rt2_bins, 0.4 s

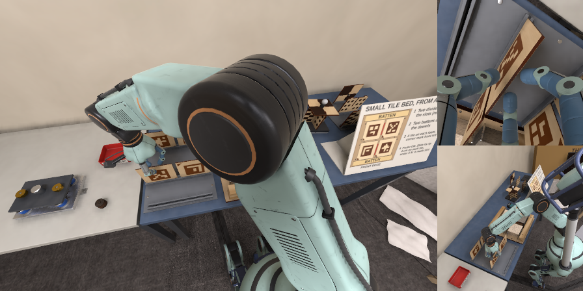R 380 366 128, 0 -6 -100, 100 -1 0, 28, tips 0 -22 146, 19 11 146, -19 11 147. Base. Head -12 53. Camera 49 195 627, 60 -12 -79, -20 -98 0

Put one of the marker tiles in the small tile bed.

0 128 128 128 128 128 128 221 128 131 128 125 126 128 132 125 128 128 128 128 128 128
